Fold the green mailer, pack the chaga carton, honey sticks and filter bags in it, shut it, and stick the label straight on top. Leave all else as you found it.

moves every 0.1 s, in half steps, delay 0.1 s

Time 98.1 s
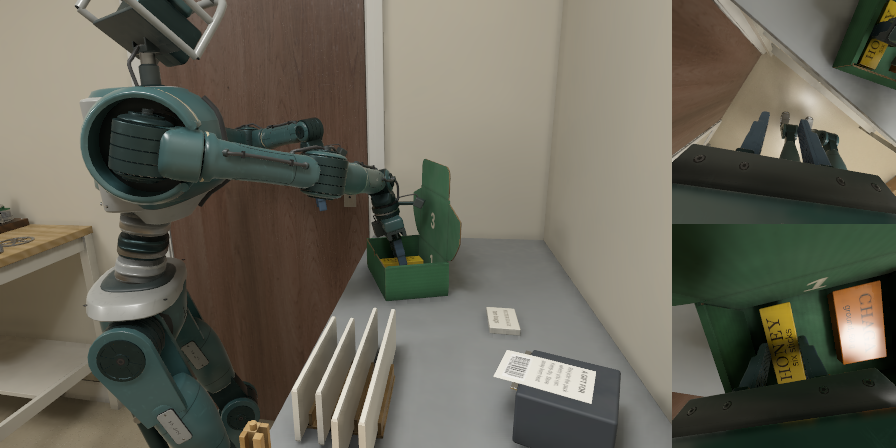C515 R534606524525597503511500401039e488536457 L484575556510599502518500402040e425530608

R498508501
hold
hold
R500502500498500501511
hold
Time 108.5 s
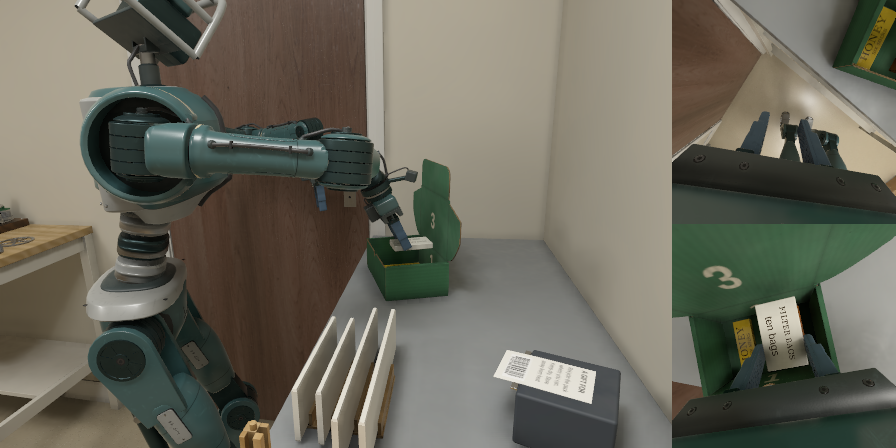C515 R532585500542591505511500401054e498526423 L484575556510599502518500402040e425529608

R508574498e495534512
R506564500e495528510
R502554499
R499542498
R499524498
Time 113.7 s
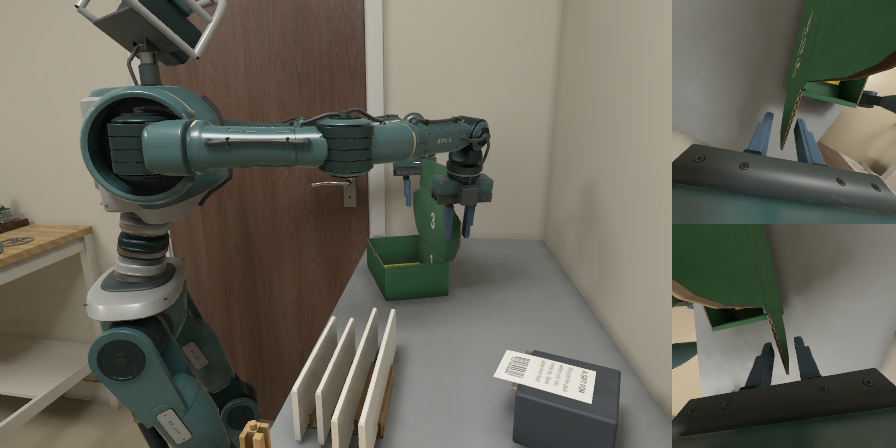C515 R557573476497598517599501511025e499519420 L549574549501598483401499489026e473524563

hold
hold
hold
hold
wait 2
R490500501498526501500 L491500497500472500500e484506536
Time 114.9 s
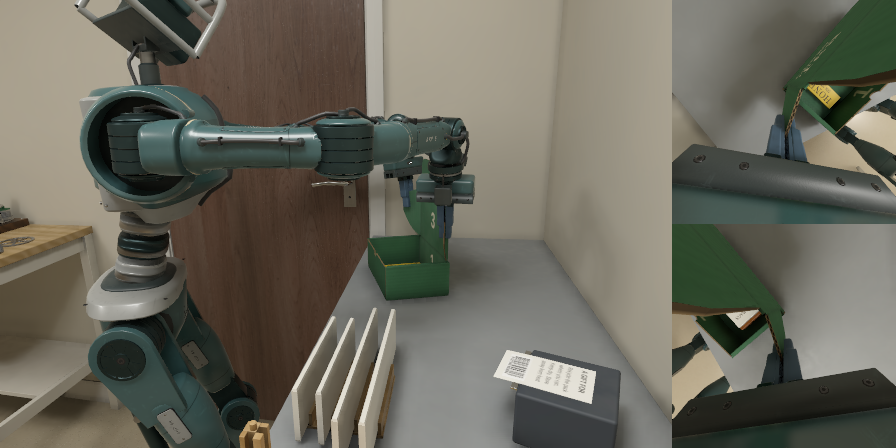C515 R550573477507599516590500457002e498519411 L543574546511598486422499437002e466528576

R470502524502584493500e500486494 L474504470500418494500
R470502526503578489500 L476506468499422490500
R473506527507576481500 L476510468497424482500
R473510527511572474500 L478514467494428475500e479522519
R476514526514564469500 L479518471493438471500e478524517
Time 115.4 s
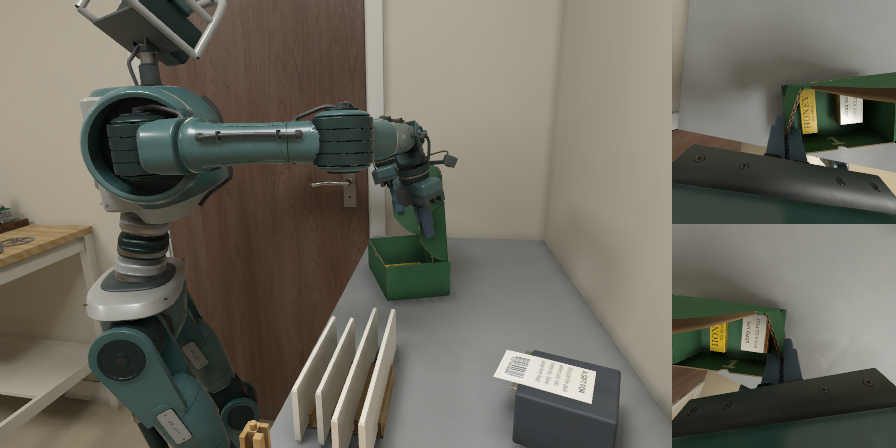C515 R542575483526596508539497408002e498516409 L536575539528596498484503401002e460534582

R480516523516554468500 L482520474493446469500e479528513
R482520518515540466500 L484524480492460467500
R483520511512528463500 L485526486495472464500
R485520506508514464500 L485524492498486465500
R486520502506504465500 L486526496503496468500
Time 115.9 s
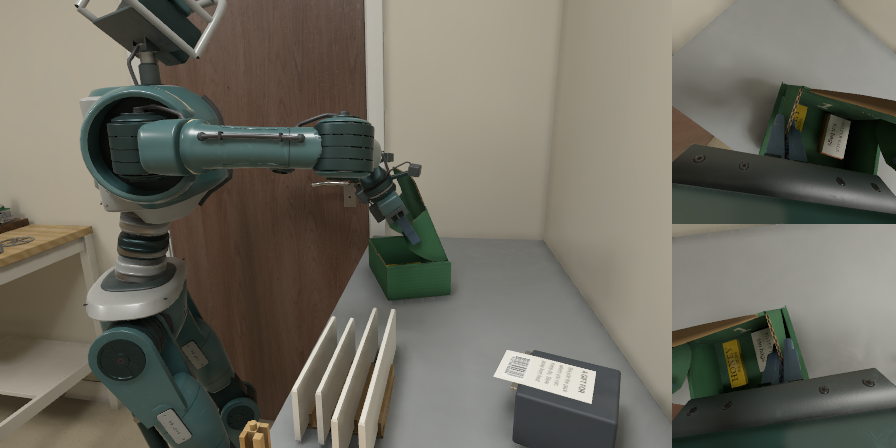C515 R537580487556583504501505400002e498519411 L532580533556582508522495403002e454541587

R490520501503500468500e500516506 L489524499504500472500
R492518500502500470500 L491524498505500474500
R494516502502500472500 L494522500503500476500
R494516502503500474500 L494522500504500478500
L496514499
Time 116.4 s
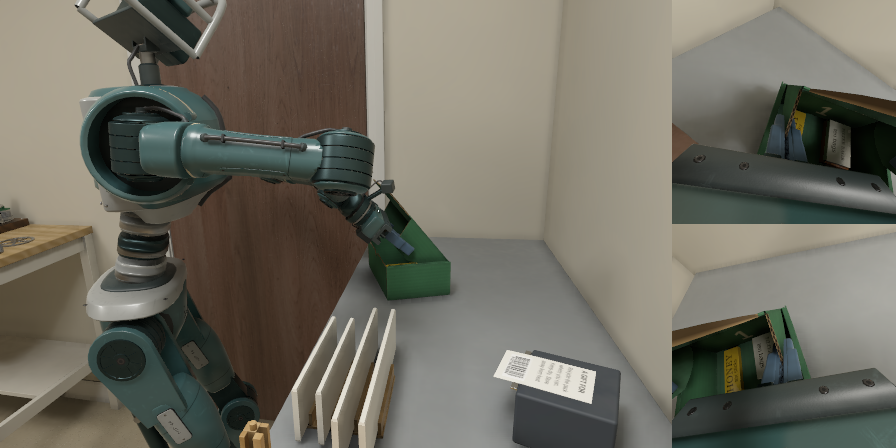C515 R534585487576565506501508400002e498525412 L529585533576564511521491403002e446549590

L499508498501500498500
R502498501
hold
L500500500500500500500
hold
hold
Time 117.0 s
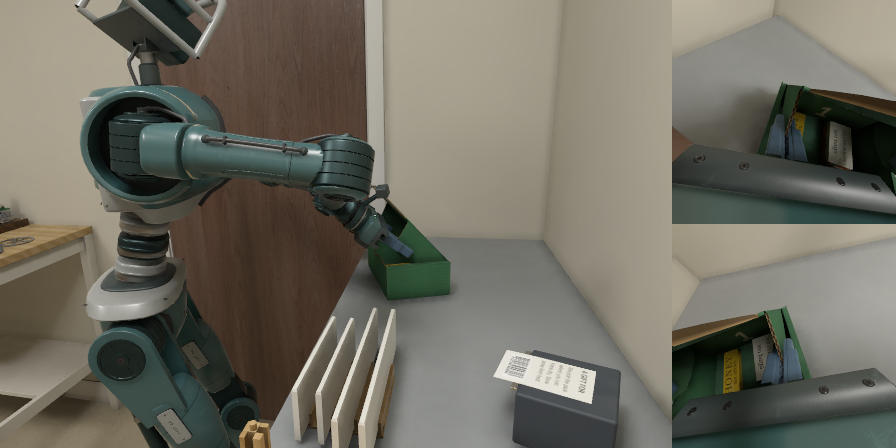C515 R534586487578562507502509400002e497527412 L529586533579561511521490403002e444551590

hold
L500500500500500500500
hold
hold
R502500499498500499500
L500500500500500500512
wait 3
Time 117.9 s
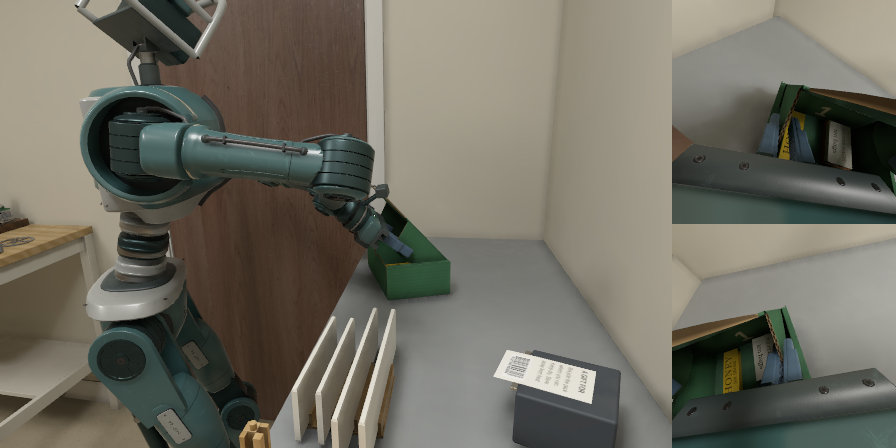C515 R534586487578562507502509400002e497527412 L529586533579561511521490403014e444551590

hold
L480486497502502501500
R500500500 L448460493
L423442487508514506500
L414440484517530514500
L414442484525542520500e486442538
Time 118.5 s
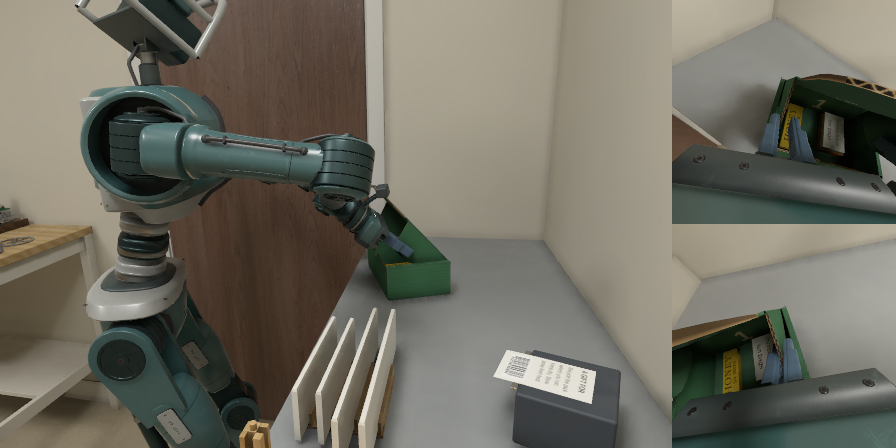C515 R534586487578562507503509400002e497527412 L519579532578562509517493402014e441549593

L418442483528548523500e491434534
L436440482530552522500
L466440477530552522500
L490442472530550522500
L503438468528550523500
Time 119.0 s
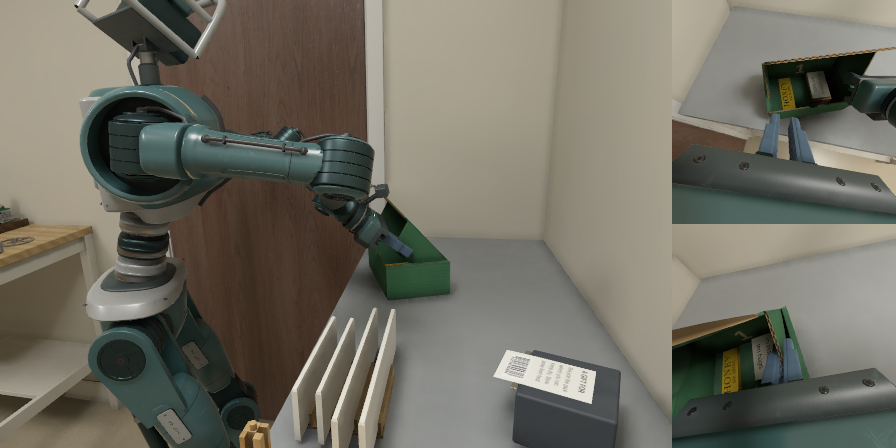C515 R534586487578562507502508400002e498527413 L502564527566575495474517405014e440534600

L509438468528552523500
L512438469530552522500
L523452466530550522500
L542470458528550523500
L560486451528552523500
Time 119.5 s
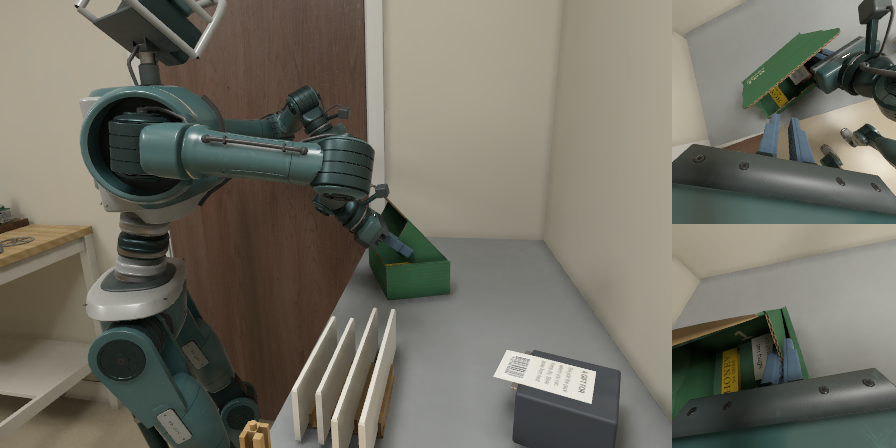C515 R534586487578562507502508400002e498527413 L504548519546588491431529433014e454520592

L571498445529552521500
L576504446529550521500
L576508448529550521500
L558522462521538515500
L532542480510520505500
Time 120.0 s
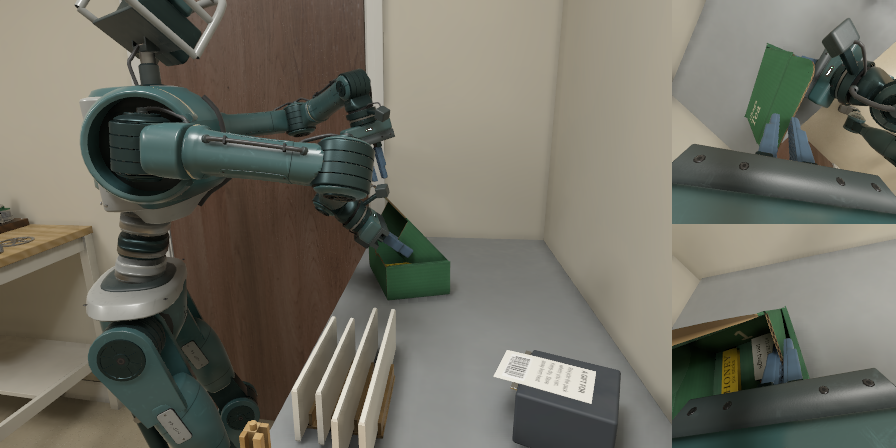C515 R534586487578562507502508400002e498527413 L522547505523597500405523479014e471513568

L511542497
hold
hold
L500500500
R500500500502500499540
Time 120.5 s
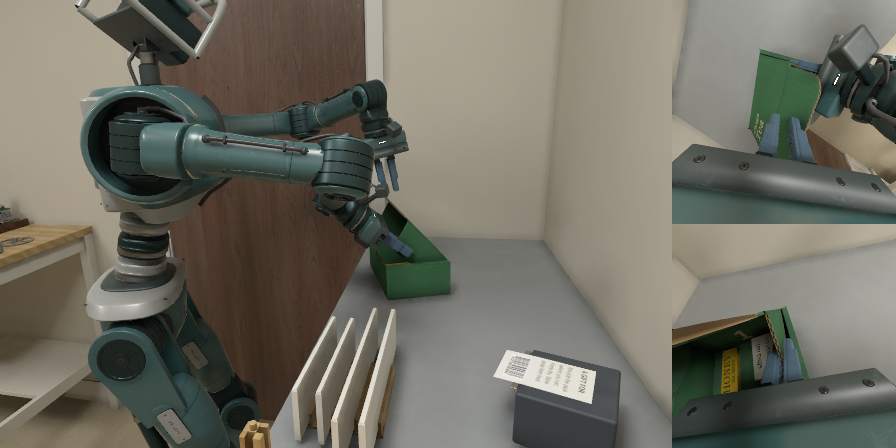C515 R534586487578562506502508400002e498527413 L526554502521598502403521489014e473515563

R500500500502500499540
R500500500500500500540
R500500500500500500540
R500500500500500500540
R500500500500500500540
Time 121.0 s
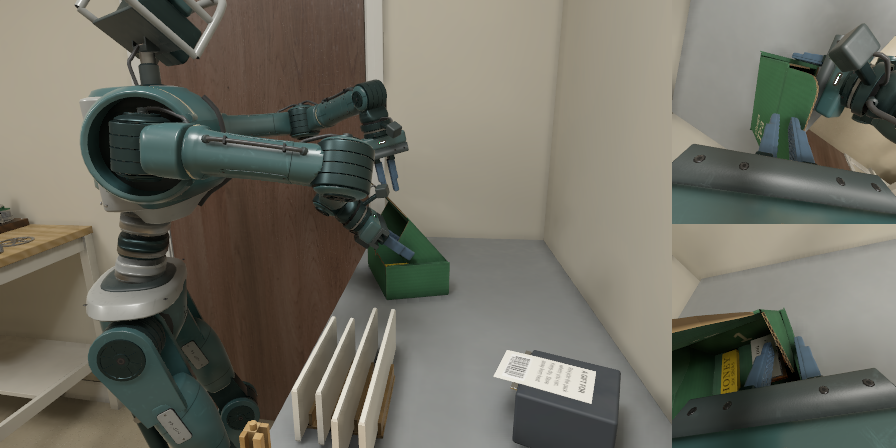C515 R534586487578562507502508400034e497527413 L526554502521598502403521489014e473515563

R500500500500500500533
hold
hold
hold
hold
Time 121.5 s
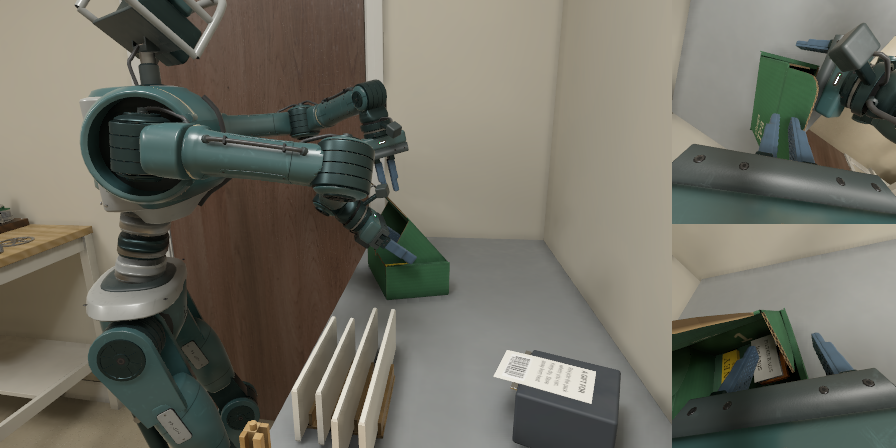C515 R534586487578562507502508400076e497527413 L526554502521598502403521489014e473515563

R474480497
R433448493e502476493
R432444468497490503500e497462461
R467470431492476509500e482460403
R500496416488464514500e467460374
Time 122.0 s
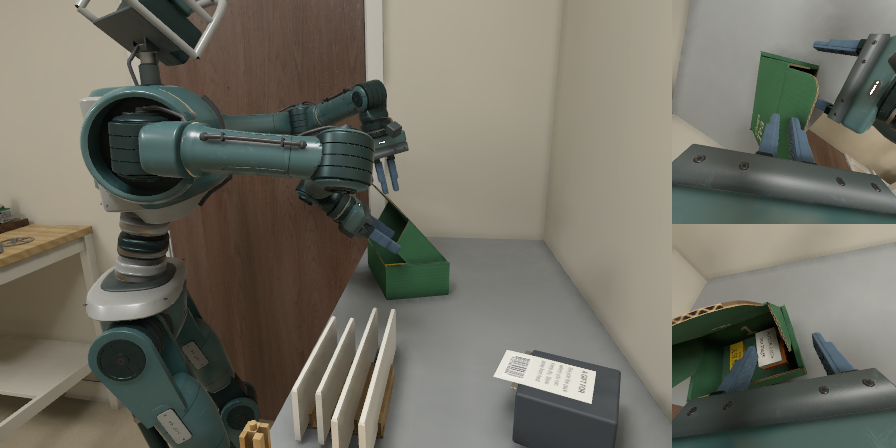C515 R524578484578562508505507400076e497523409 L526554502521598502403521489014e473515563

R517508430483454520500e459458383 Le498500501
R520514461480448523500e463458419
R518514484478444525500e474458456
R518516499478442525500e487456483 Le502494499
R521516502478440525500
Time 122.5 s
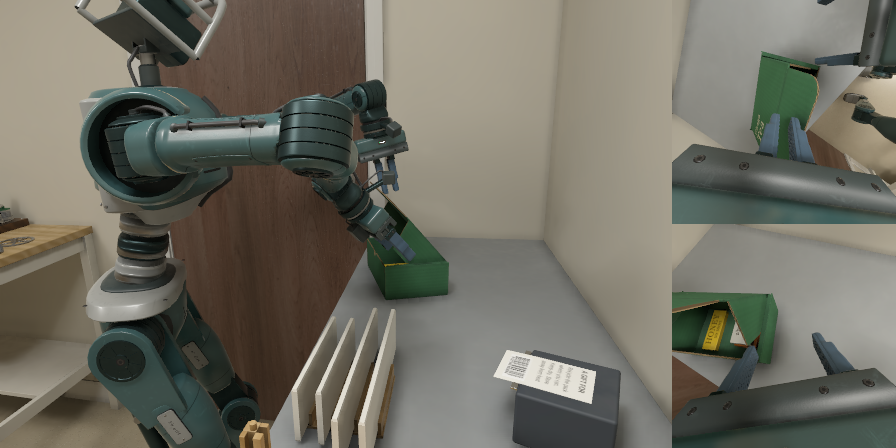C515 R526580470558577526544497410076e489512385 L526554502521598502403521489014e473515563

R521514506478440525500
R519516507479440527500
R517516516485438521500
R518516524495434512500
R517518530502432506500
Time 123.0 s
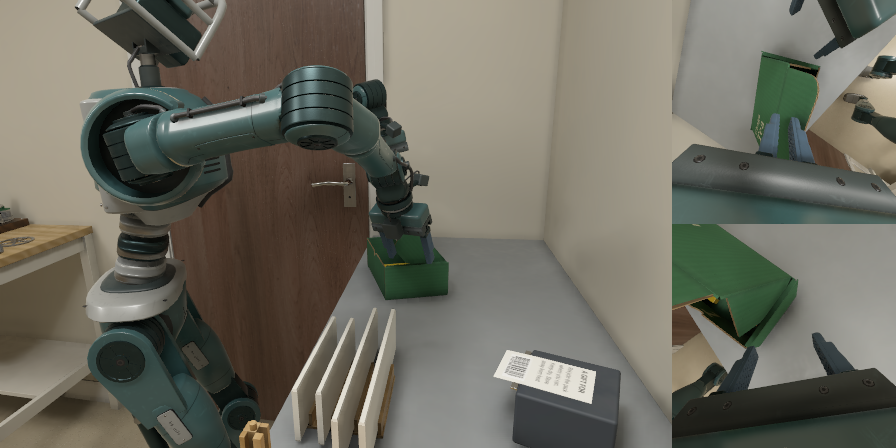C515 R532583472523591534584499446076e491506390 L526554502521598502403521489014e473514563

R518518539506432500500
R516520541510436497500
R513524538510442497500
R510534526508458498500e511540536 L481520499501500504500
R505546511504480499500 L449550498500502506500
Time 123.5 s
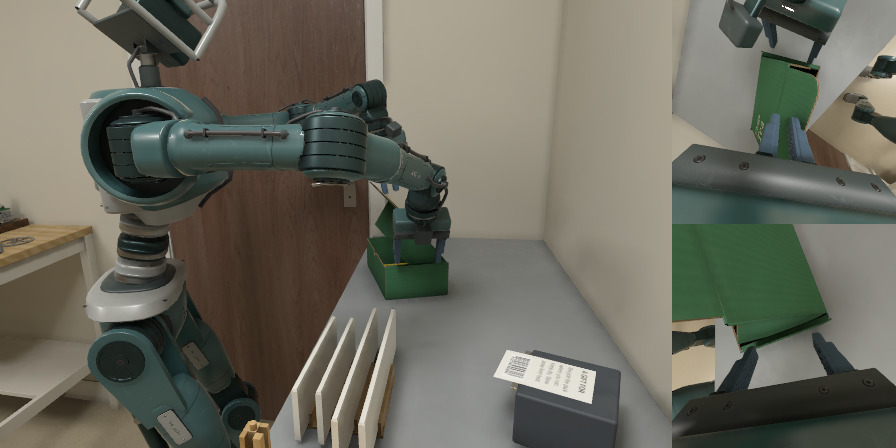C515 R537588481499589545600501501076e495519398 L526554502521598502403521489014e473514563

R501538502 L428576496500504506500
R499526498 L428586496499502504500
L443592496501500502500
L453596495499500498500
L463594496501500496500
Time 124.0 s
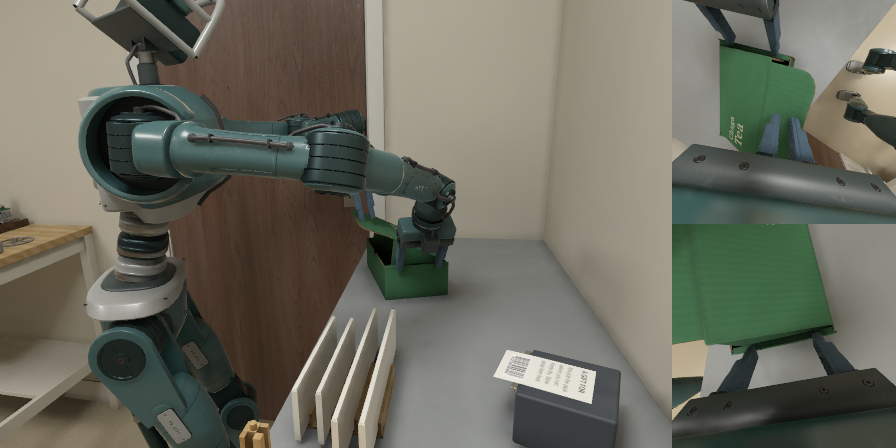C515 R538592483495587548600501510076e495523401 L511572501518598502402518490014e470524569

L472592498502500491500
L487582500502500487500
L500572500501500481500
L513558502503500474500
L522546504503500468500
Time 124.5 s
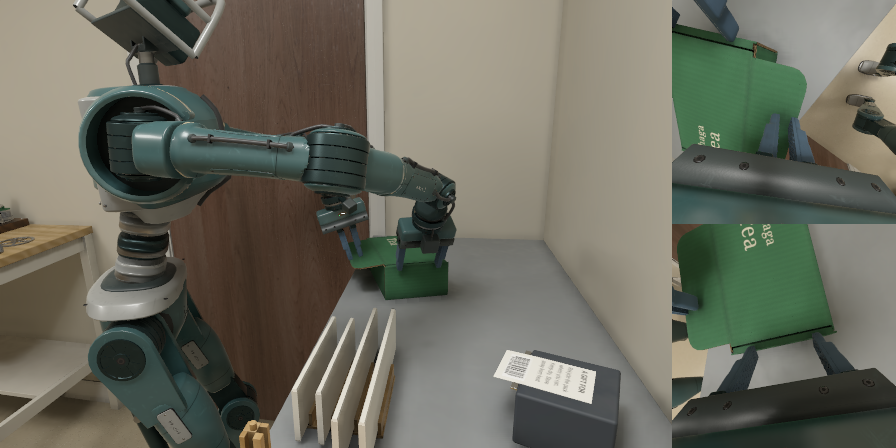C515 R538592483495587549600501510076e495523401 L504594501529596503405529490014e467536571

L513518502502500487500
L494478500498500521500e508476500
L489440499497500540500
L500414500497500539500
L511404501495500533500
